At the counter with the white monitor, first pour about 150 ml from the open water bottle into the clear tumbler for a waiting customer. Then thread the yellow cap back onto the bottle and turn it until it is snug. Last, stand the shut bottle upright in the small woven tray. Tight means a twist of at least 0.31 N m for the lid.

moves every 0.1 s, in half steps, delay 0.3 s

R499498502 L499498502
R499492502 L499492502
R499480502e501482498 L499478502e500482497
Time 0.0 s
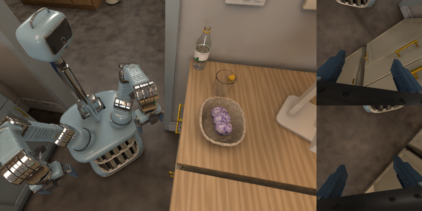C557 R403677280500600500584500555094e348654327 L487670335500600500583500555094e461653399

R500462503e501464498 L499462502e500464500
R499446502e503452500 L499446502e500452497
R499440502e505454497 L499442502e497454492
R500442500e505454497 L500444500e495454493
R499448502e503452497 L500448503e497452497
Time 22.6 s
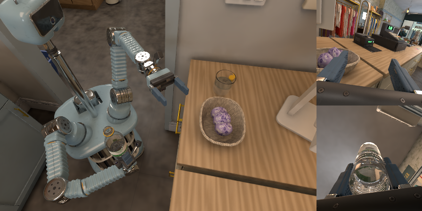C557 R461648302500400500428500570058e385707276 L516621337554494416416494446084e439638451

L559506490516492509500
L559506490518494507500
L565506493519494509500
L577510493527494515500
L587514494531494519500
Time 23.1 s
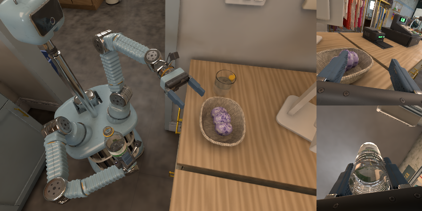C557 R461648302500400500428500570058e385707276 L531622334558508419419497441084e433630429

L577514500530494518500
L556510506522496514500
L527502505
hold
L499496502500500500500
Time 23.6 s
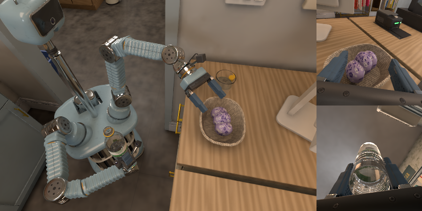C557 R461648302501400500428499570058e385707276 L549626332559534426422500438084e447629413

hold
hold
hold
L500500497
L504506490500500500497
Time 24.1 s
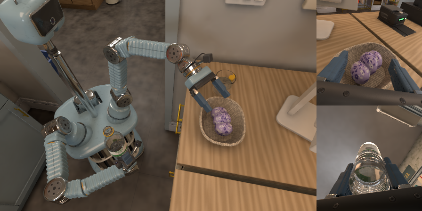C557 R461648302501400500428500570058e385707276 L551626333558536427422500438084e450629413

L511514478
L518522470500500500497
L519526466
L519528469498500499497
L514524475
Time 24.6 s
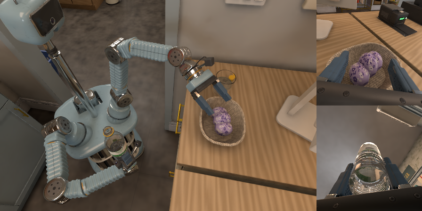C557 R461648302501400500428499570058e385707276 L553629329558536427422500438078e453630412

L509522484498500499497
L504514490500500500500
L501508496500500500497
L498502499
hold
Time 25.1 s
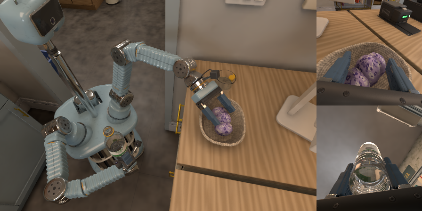C557 R461648302501400500428500570058e385707276 L557636323558536427422500438072e458631411

hold
L496500502500500500497
hold
L499498502500500500497
hold
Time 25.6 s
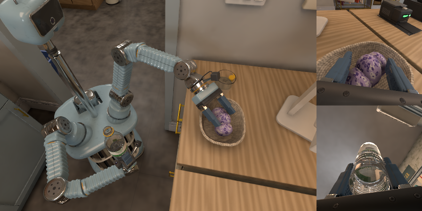C557 R461648302500400500428500570058e385707276 L557636322558535427422500438067e459631411

L499498502500500500497
hold
L496498502501498498497
L496498502501498498497
L497498500500500500497
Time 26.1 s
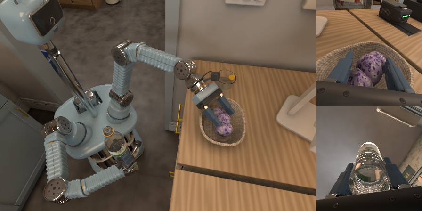C557 R461648302500400500428500570058e385707276 L558636323558535427422499438063e459631411

hold
L497498500500500500497
hold
L499498502501500498497
hold
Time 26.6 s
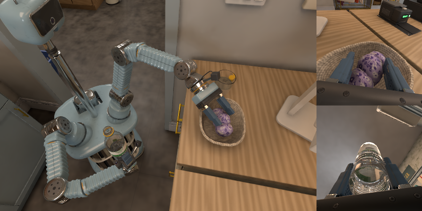C557 R461648302500400500428500570058e385707276 L557636322558535427422499438059e459631411

L497500503500500500497
L497500503
L497500503501498498497
hold
L500498503503500500497
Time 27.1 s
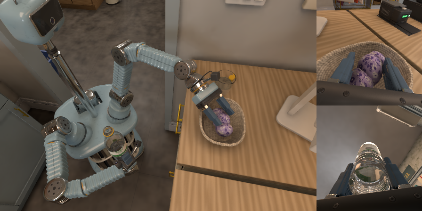C557 R461648302500400500428500570058e385707276 L557636322558535426422499438057e459631411

L500498503502500501500
L500498503500498500497
hold
L497500503501500498497
hold
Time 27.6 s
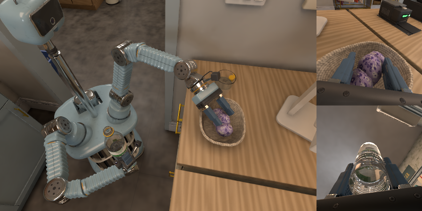C557 R461648302501400500428500570058e385707276 L557636322558535427422499438056e459631410

L499498504501500498497
hold
L500498506502498501497
L500496506502496501500
L506492508500490503497
